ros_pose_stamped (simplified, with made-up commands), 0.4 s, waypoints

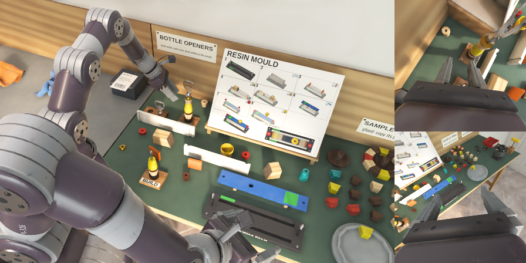R 382 -232 339, 81 18 -55, 24 -97 4, 94. L 468 494 115, 52 -25 -82, -40 -91 2, 38. Base. Camera 144 -449 961, 28 62 -73, 92 -39 2
right_pose: {position: {x: 0.3816, y: -0.2315, z: 0.3388}, orientation: {x: -0.874, y: -0.118, z: -0.470, w: 0.038}}
right_gripper: {position: 0.0940}
left_pose: {position: {x: 0.4676, y: 0.4937, z: 0.1148}, orientation: {x: 0.933, y: -0.194, z: 0.296, w: 0.070}}
left_gripper: {position: 0.0382}
base: {forward: 0.0000, left: 0.0000, turn_left: 0.000}

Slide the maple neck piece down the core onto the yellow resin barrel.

right_pose: {position: {x: 0.3826, y: -0.2316, z: 0.3384}, orientation: {x: -0.874, y: -0.117, z: -0.470, w: 0.038}}
left_pose: {position: {x: 0.5697, y: 0.5037, z: 0.0574}, orientation: {x: 0.928, y: -0.128, z: 0.346, w: 0.052}}
